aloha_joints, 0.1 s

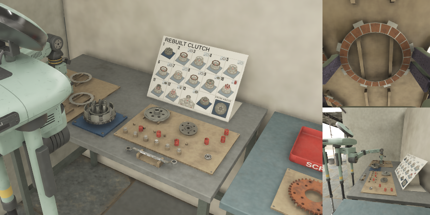R joints -93 99 83 88 81 97 0, 593 418 12, 0 0 -100, 7 -100 0, 118. Torso joints 585. Base. Camera -301 -855 856, 68 50 -53, 61 -79 3
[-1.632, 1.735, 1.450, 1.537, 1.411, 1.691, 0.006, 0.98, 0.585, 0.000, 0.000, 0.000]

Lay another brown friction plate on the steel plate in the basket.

[-1.637, 1.765, 1.418, 1.561, 1.378, 1.719, -0.004, 0.94, 0.585, 0.000, 0.000, 0.000]
